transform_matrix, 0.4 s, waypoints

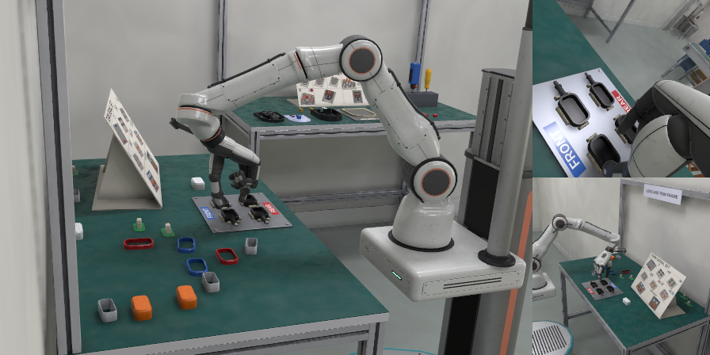R 518 -223 864, -1 2 -100, -92 -39 0, 30, tips 21 31 177, 21 103 178, 9 61 105, -14 59 92, -31 55 84. Base. Camera 965 1349 1459, -31 -90 -31, -95 31 4
matrix: 0.386 -0.923 -0.006 0.518 -0.922 -0.386 0.024 -0.223 -0.025 -0.004 -1.000 0.864; gripper: 0.030; thumb: 0.021 0.031 0.177; index: 0.021 0.103 0.178; middle: 0.009 0.061 0.105; ring: -0.014 0.059 0.092; little: -0.031 0.055 0.084
base: 0.000 0.000 0.000

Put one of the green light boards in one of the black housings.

matrix: 0.765 -0.643 -0.014 0.621 -0.643 -0.766 0.011 -0.223 -0.018 0.001 -1.000 0.863; gripper: 0.031; index: 0.021 0.102 0.178; middle: 0.009 0.062 0.105; ring: -0.014 0.057 0.094; little: -0.030 0.055 0.085
